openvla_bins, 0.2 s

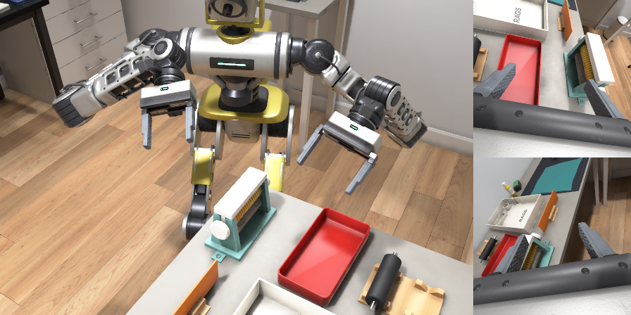R -140 -37 974, 5 91 -41, -97 14 20, 81. L 183 33 978, -59 80 -10, -75 -49 45, 110. Base. Camera 1599, -2 -78 -63

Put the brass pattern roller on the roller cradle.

161 141 122 142 140 145 183 137 134 127 135 119 102 255 128 128 128
